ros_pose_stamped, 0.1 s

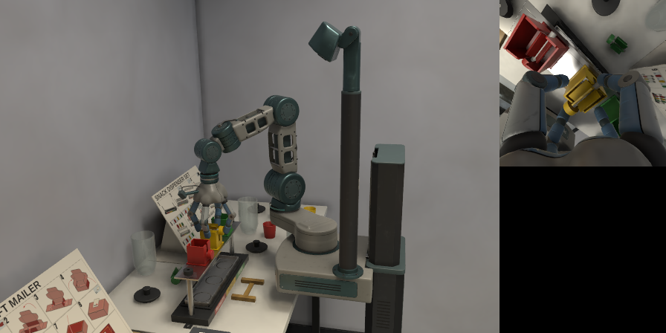R 387 97 221, 0 1 -100, 3 -100 -1, 72, tips 0 -46 158, 47 0 159, 0 45 158, -46 0 158. Base. Camera -183 1470 851, 29 -92 -28, -96 -29 -4
pose: {position: {x: 0.3866, y: 0.0970, z: 0.2213}, orientation: {x: -1.000, y: -0.013, z: 0.000, w: 0.004}}
gripper: {position: 0.0720}
thumb: {thumb_x: 0.0000, thumb_y: -0.0455, thumb_z: 0.1577}
index: {index_x: 0.0471, index_y: 0.0000, index_z: 0.1585}
middle: {middle_x: 0.0000, middle_y: 0.0455, middle_z: 0.1576}
ring: {ring_x: -0.0458, ring_y: 0.0000, ring_z: 0.1584}
base: {forward: 0.0000, left: 0.0000, turn_left: 0.000}

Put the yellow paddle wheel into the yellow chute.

pose: {position: {x: 0.3867, y: 0.0970, z: 0.2061}, orientation: {x: -1.000, y: -0.013, z: -0.001, w: 0.005}}
gripper: {position: 0.0718}
thumb: {thumb_x: 0.0000, thumb_y: -0.0450, thumb_z: 0.1569}
index: {index_x: 0.0396, index_y: 0.0000, index_z: 0.1574}
middle: {middle_x: 0.0000, middle_y: 0.0452, middle_z: 0.1568}
ring: {ring_x: -0.0385, ring_y: 0.0000, ring_z: 0.1572}
base: {forward: 0.0001, left: 0.0000, turn_left: 0.000}
